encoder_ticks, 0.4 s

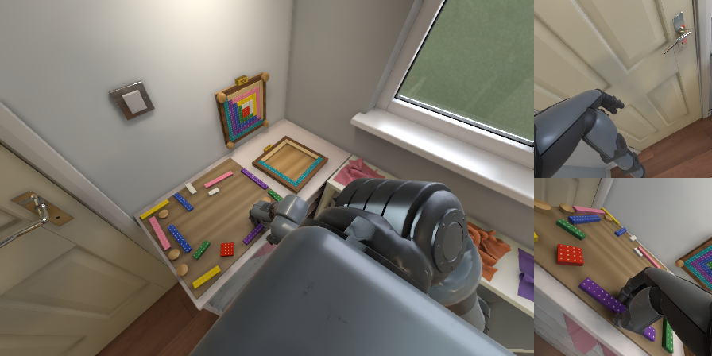R joints -44 18 -10 131 4 -49 10, 322 -295 26, -1 -1 -100, 100 0 -1, 20, tips 17 29 124, 25 65 125, 6 65 124, -13 40 67. L joints 1 45 24 119 49 -90 5, 495 472 290, 0 0 -100, -100 0 0, 96, tips 17 13 122, 29 -106 123, 6 -107 125, -18 -107 121. Torso joints 744. Base. Head -50 51. Camera 99 -58 693, 40 -49 -78, -77 -64 0
1547,2254,1929,3537,2099,1494,2157,20,17,29,124,25,65,125,6,65,124,-13,40,67,2056,2562,2317,3397,2610,1027,2109,96,17,13,122,29,-106,123,6,-107,125,-18,-107,121,744,0,0,2048,1476,2627

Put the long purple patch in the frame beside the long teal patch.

1543,2259,1931,3557,2102,1479,2159,3,18,40,121,25,59,123,6,60,122,-13,40,61,2056,2562,2317,3397,2610,1027,2109,96,17,13,122,29,-106,124,6,-107,125,-18,-107,121,744,0,0,2048,1477,2627
